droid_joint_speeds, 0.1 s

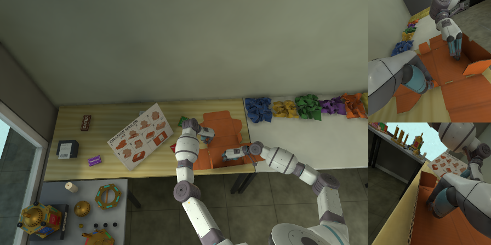R joints 66 35 -67 85 102 -40 -56, 710 12 819, 7 34 -94, 21 91 35, 0, tips 18 55 147, 25 64 155, 9 56 79. L joints 81 18 -56 44 91 -80 -69, 849 106 869, -14 0 -99, -8 100 1, 0, tips 21 -48 153, 25 -64 155, 9 -55 80. Torso joints 513. Base. Camera 130 401 2578, 47 -8 -88, -20 -98 -1

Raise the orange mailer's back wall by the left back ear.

[0.00, 0.00, 0.00, 0.00, 0.00, 0.00, 0.00, 1.00, 0.000, 0.000, 0.000, 0.000, 0.000, 0.000, 0.000, 0.000, 0.000, -0.06, 0.08, 0.00, 0.21, -0.05, 0.10, 0.07, 1.00, 0.000, 0.000, 0.000, 0.000, 0.000, 0.000, 0.000, 0.000, 0.000, 0.000, 0.000, 0.000, 0.00]
